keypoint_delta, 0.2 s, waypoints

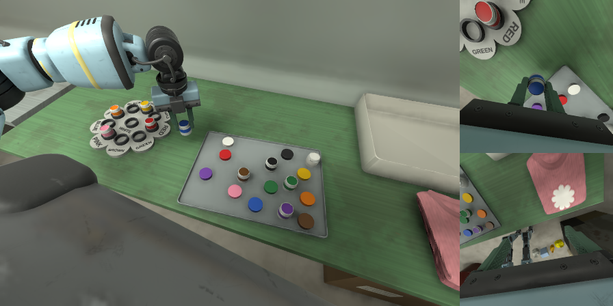R 395 231 55, 0 100 0, 91 0 -42, 110. L -134 375 402, 0 100 0, 97 0 25, 33. Base. Head 25 52. Camera 1314, 0 78 62, 100 0 0

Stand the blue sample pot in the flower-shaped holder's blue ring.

R500500500 L448499514495499499505499502
